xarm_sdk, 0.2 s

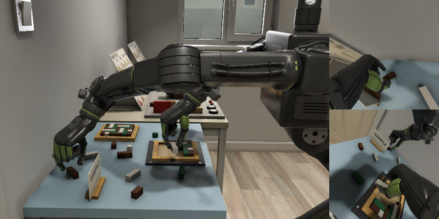R 379 67 63, 0 1 -100, 95 32 0, 3, tips 15 35 124, 16 61 125, 6 44 64, -10 41 57, -22 41 52. L 655 181 38, 0 0 -100, -70 -72 1, 20, tips 15 -22 124, 16 -71 126, 6 -43 74, -10 -40 66, -22 -39 60. Base. Camera 318 911 419, 10 -95 -28, -99 -11 1
right.set_servo_cartesian([379.2, 66.6, 62.9, 179.8, -0.4, 108.7])
right.set_gripper_position(24)
right.move_thumb(15.3, 34.8, 124.2)
right.move_index(15.5, 60.9, 124.8)
right.move_middle(6.5, 44.1, 64.3)
right.move_ring(-9.5, 41.1, 57.0)
right.move_little(-21.6, 41.4, 51.5)
left.set_servo_cartesian([654.6, 180.9, 37.6, 179.7, -0.1, -44.3])
left.set_gripper_position(177)
left.move_thumb(15.1, -22.3, 124.2)
left.move_index(15.6, -71.2, 125.5)
left.move_middle(5.8, -43.3, 74.0)
left.move_ring(-10.0, -39.8, 65.8)
left.move_little(-21.6, -39.1, 59.5)
base.move(0.0, 0.0, 0.0)

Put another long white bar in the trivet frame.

right.set_servo_cartesian([379.0, 30.3, 61.0, 180.0, 0.1, 100.3])
right.set_gripper_position(0)
right.move_thumb(16.1, 44.4, 121.1)
right.move_index(17.4, 50.9, 121.8)
right.move_middle(6.5, 44.6, 63.2)
right.move_ring(-10.5, 42.1, 56.2)
right.move_little(-21.4, 41.4, 51.3)
left.set_servo_cartesian([654.5, 180.6, 38.1, 179.7, 0.0, -44.5])
left.set_gripper_position(180)
left.move_thumb(15.3, -22.7, 124.2)
left.move_index(15.5, -71.3, 125.5)
left.move_middle(5.7, -43.3, 74.1)
left.move_ring(-10.0, -39.8, 65.4)
left.move_little(-21.4, -39.2, 59.0)
base.move(0.0, 0.2, 0.0)
